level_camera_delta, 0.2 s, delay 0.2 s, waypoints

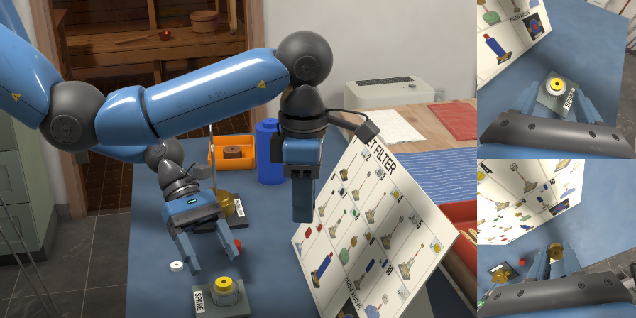R 72 458 781, 0 100 0, -19 0 -98, 27. L -76 626 901, 40 62 -68, -86 0 -51, 66. Base. Camera 695, -2 43 90, 100 5 0

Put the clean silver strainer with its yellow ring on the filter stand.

R499499500500500500493 L509497484500500500500 B500500500
